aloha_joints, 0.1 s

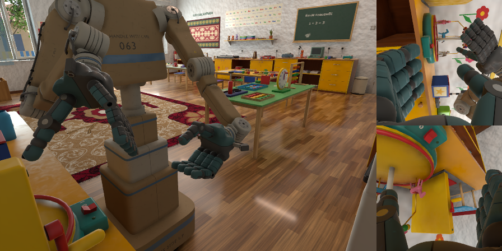R joints 16 30 120 2 -101 -40, 555 -428 923, 54 -40 -74, 65 76 7, 156, tips 0 -96 181, 43 93 184, 14 93 184, -14 93 184, -43 93 184. L joints 51 -4 11 101 -78 54, 573 -153 804, 1 -100 -1, -4 -1 100, 67, tips 0 48 180, 43 -44 184, 14 -44 184, -14 -44 184, -43 -44 184. Torso joints 483. Camera 1003 -554 1107, -68 65 -34, 69 72 -2
[0.888, -0.063, 0.193, 1.767, -1.355, 0.944, 0.43, 0.000, 0.048, 0.180, 0.043, -0.044, 0.184, 0.014, -0.044, 0.184, -0.014, -0.044, 0.184, -0.043, -0.044, 0.184, 0.279, 0.520, 2.098, 0.041, -1.768, -0.705, 1.00, 0.000, -0.096, 0.181, 0.043, 0.093, 0.184, 0.014, 0.093, 0.184, -0.014, 0.093, 0.184, -0.043, 0.093, 0.184, 0.483]

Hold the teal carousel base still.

[0.815, -0.064, 0.364, 1.719, -1.347, 1.041, 0.43, 0.000, 0.048, 0.180, 0.043, -0.044, 0.184, 0.014, -0.044, 0.184, -0.014, -0.044, 0.184, -0.043, -0.044, 0.184, 0.290, 0.533, 2.108, 0.052, -1.780, -0.696, 1.00, 0.000, -0.096, 0.181, 0.043, 0.093, 0.184, 0.014, 0.093, 0.184, -0.014, 0.093, 0.184, -0.043, 0.093, 0.184, 0.457]
